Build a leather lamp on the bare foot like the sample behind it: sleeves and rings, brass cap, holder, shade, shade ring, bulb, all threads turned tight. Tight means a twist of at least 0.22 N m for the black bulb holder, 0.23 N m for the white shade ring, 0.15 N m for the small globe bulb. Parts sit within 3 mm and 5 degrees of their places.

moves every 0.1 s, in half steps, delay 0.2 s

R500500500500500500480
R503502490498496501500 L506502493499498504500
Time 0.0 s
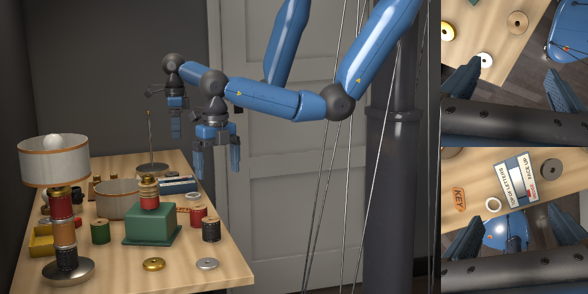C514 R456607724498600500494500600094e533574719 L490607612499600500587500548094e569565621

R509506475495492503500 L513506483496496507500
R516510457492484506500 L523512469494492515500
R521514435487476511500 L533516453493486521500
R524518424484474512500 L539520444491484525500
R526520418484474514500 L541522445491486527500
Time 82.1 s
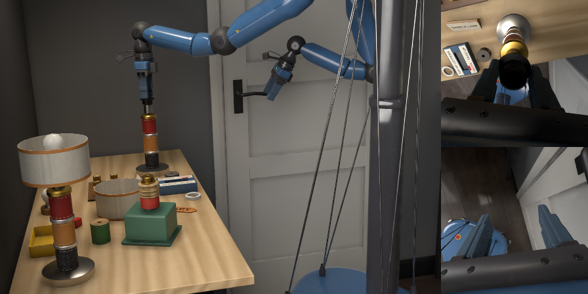C514 R542598836452587512490481598068e644573810 L426584780500600500518500598044e500533749

hold
L500498500500454500500
L500498500500408500500
L502498501500392500500
L502500501500392500500
L500500500500392500500
L500498500500392500500
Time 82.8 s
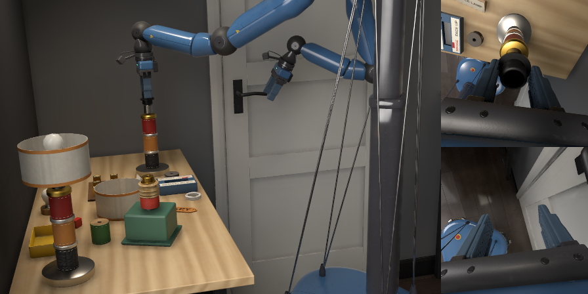C514 R542598836452587512490481598068e644573810 L427584780500600500463500593044e500534749

L500498500500392500500
L502500501500392500500
L502500499500392500500
L501498498500392500500
L500498500500392500500
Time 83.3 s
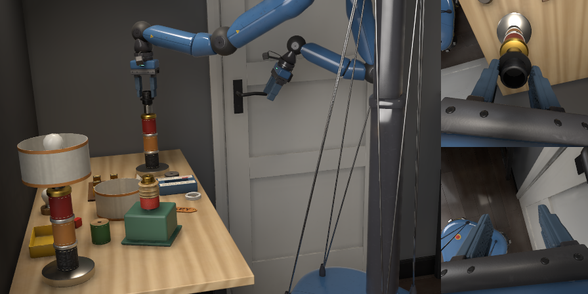C514 R542598836452587512490481598068e644573810 L427584780500600500400500504044e500534749

L500500500500390500500
L500500500500392500500
L500500500500392500500
L500500500502392501500
L500498500502392501500
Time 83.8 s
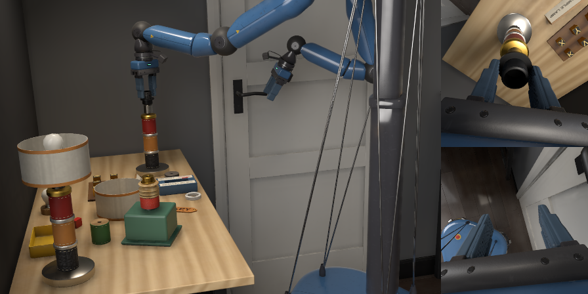C514 R542598836452587512490481598068e644573810 L427584780500600500437500422044e500534749

L501498498500392500500
L502500501500392500500
L502500501500392500500
L500500500500392500500
L500498500500392500500
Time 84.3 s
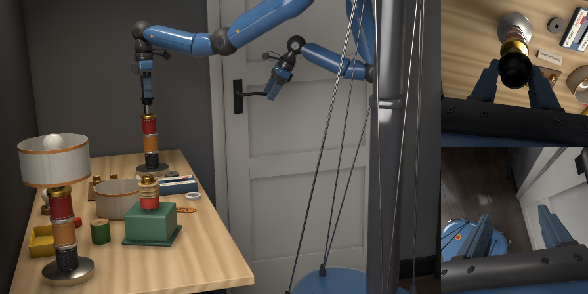C514 R542598836452587512490481598068e644573810 L427584780500600500536500407044e500534749

L500498500502392501500
L500500500502392501500
L501500498500392500500
L500500500500392500500
L500500500500392500500
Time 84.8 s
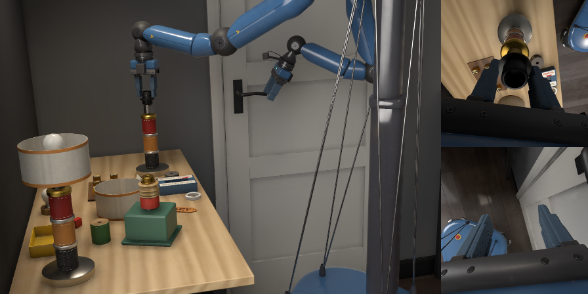C514 R542598836452587512490481598068e644573810 L427584780500600500599500484044e500534749

L500498500500392500500
L500498500500398500500
L502500501500436500500
hold
hold
